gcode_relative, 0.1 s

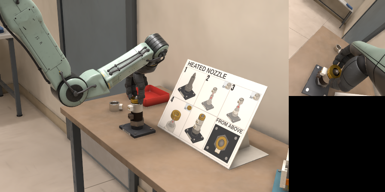R 584 -31 992, 0 1 -100, 36 93 0, 42, tips 18 25 149, 31 86 150, 8 87 150, -13 51 67. Camera -535 -1095 1561, 69 63 -34, 67 -74 -1

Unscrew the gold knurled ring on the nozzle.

G91 G1 X0.0 Y0.0 Z0.0 A-0.1 B0.2 C-7.1 S43.2
M100 (thumb) -0.1 -1.2 0.1
M100 (index) 0.2 2.2 0.1
M100 (middle) 0.0 1.5 0.2
